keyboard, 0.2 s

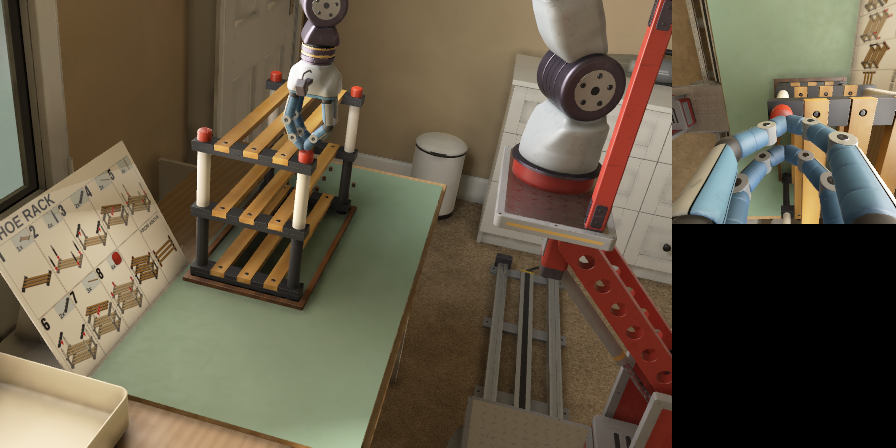R 5 497 1196, -1 100 -1, -97 0 26, 0, tips 18 -2 145, 18 7 145, -18 4 146, -18 -5 146. Base. Camera 855, 5 49 87, 99 -11 0

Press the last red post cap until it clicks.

> r11 thumb 1 -1 2 index 0 1 2 middle 0 1 1 ring 0 -1 1
